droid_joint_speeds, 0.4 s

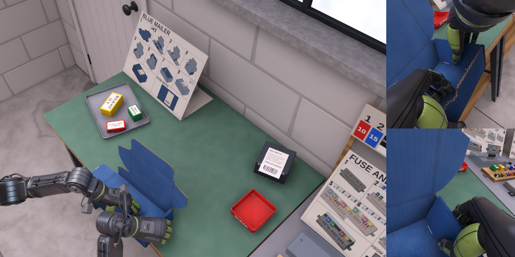R joints 24 6 -37 110 -18 -103 81, 494 -87 883, 25 20 -95, 70 -72 4, 19, tips 21 29 123, 22 68 125, 4 57 122, -12 61 122, -27 64 109. L joints 28 22 -40 113 37 -79 27, 427 15 870, -15 -23 -96, -87 50 2, 53, tips 16 -10 124, 21 -78 125, 4 -79 124, -12 -73 120, -28 -76 109. Torso joints 434. Base. Camera 236 -542 2012, 43 47 -77, 74 -67 0

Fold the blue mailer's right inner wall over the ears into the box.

[0.03, -0.03, -0.01, -0.03, -0.01, -0.01, 0.00, 0.77, 0.024, -0.090, 0.040, 0.006, 0.073, 0.028, 0.000, 0.012, 0.003, 0.000, 0.003, 0.000, 0.000, 0.003, 0.000, 0.00, 0.00, 0.00, 0.00, 0.00, 0.00, 0.00, 0.45, 0.000, 0.000, 0.000, 0.000, 0.000, 0.000, 0.000, 0.000, 0.000, 0.000, 0.000, 0.000, 0.000, 0.000, 0.000, 0.000, 0.000, 0.000, 0.000]
